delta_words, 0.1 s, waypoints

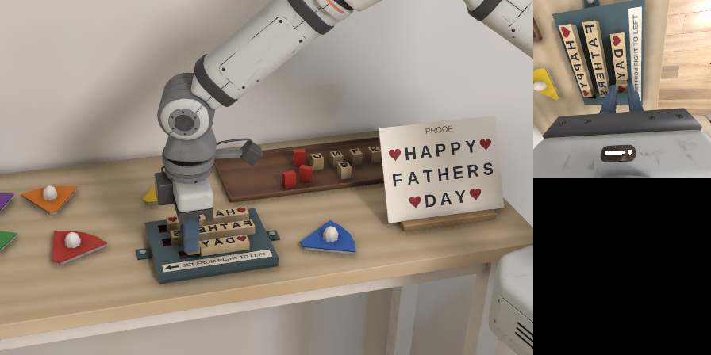R -103 696 1032, -3 99 12, 26 13 -96, 19. Base. Camera 743, 1 50 87, 100 -1 0

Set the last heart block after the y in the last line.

R down 5 tipaway 0 close 19 B500500500
